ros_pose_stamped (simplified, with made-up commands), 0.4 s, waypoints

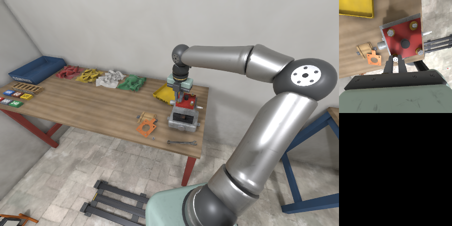R 500 4 222, 0 0 -100, -58 -81 0, 12. Head -10 48. Camera 10 137 680, 65 -11 -75, -17 -99 0
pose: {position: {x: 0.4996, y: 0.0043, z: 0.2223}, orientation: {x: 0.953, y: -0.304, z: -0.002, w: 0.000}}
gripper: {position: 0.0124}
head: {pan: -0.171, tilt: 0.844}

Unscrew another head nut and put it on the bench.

pose: {position: {x: 0.4995, y: 0.0043, z: 0.2222}, orientation: {x: 0.996, y: -0.085, z: 0.000, w: 0.002}}
gripper: {position: 0.0274}
head: {pan: -0.173, tilt: 0.844}
